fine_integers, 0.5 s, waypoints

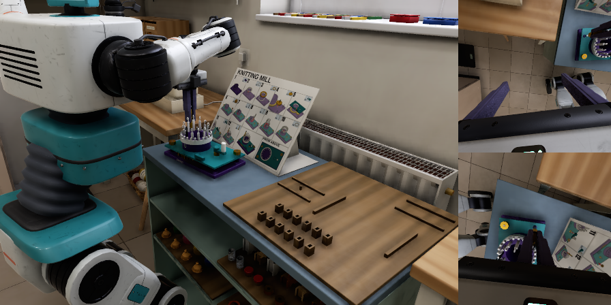R 496 80 837, 0 0 -100, 99 -10 0, 9. L 399 324 1007, 0 0 -100, 0 -100 0, 128. Base. Camera -358 -750 1236, 73 55 -41, 61 -79 1
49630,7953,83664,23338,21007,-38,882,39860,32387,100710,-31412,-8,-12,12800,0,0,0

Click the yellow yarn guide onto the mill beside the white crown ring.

49673,7881,82315,23330,20998,13,0,39855,32380,100711,-31406,-10,-11,12800,-31,-1,4
